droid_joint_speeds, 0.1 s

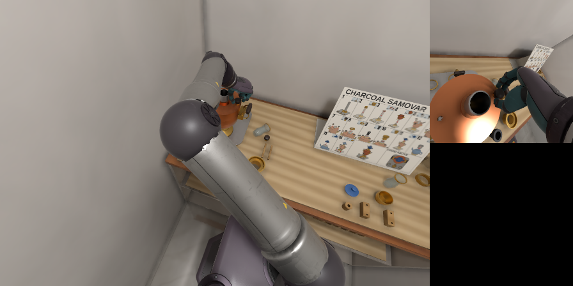R joints -70 58 -53 75 7 55 79, 569 289 257, 0 0 -100, 70 -72 0, 26, tips 14 25 124, 24 66 126, 6 67 125, -10 43 56, -22 42 51. Torso joints 748. Base. Camera 6 181 858, 48 18 -86, 35 -94 0

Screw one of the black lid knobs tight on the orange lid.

[0.42, -0.67, 0.68, 0.70, -0.27, -1.46, -1.58, 0.70, 0.000, 0.000, 0.000, 0.000, 0.000, 0.000, 0.000, 0.000, 0.000, 0.000, 0.000, 0.000, 0.000, 0.000, 0.000, 0.000, 0.000, 0.000, 0.00]
